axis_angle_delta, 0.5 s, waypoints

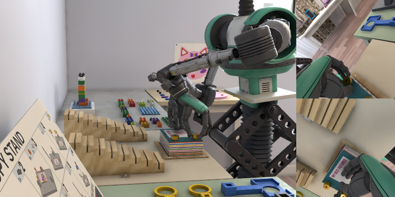R 365 156 94, 14 93 -35, 0 -35 -94, 14, tips 15 32 124, 21 61 125, 4 62 125, -13 62 121, -28 64 110. L 318 253 76, 1 1 -100, 90 -44 1, 21, tips 14 -28 124, 24 -63 125, 6 -66 125, -10 -43 56, -22 -42 51. Base. Camera 664 1334 391, -17 -97 -17, -99 17 1

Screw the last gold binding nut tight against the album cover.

right position: 0.0 0.0 -0.5; rotation: 1.00 -0.09 0.01 0.3; gripper: 1.7; thumb: 0.0 0.1 0.0; index: 0.0 0.0 0.0; middle: 0.0 0.6 0.0; ring: 0.0 0.0 0.0
left position: -0.1 0.1 -0.1; rotation: -0.02 0.00 1.00 58.8; gripper: 3.1; thumb: 0.1 0.4 0.0; index: 0.0 -0.6 0.0; middle: 0.0 -0.4 0.0; ring: 0.0 0.2 0.8; little: 0.0 0.2 0.5
base: 0.0 0.0 0.0
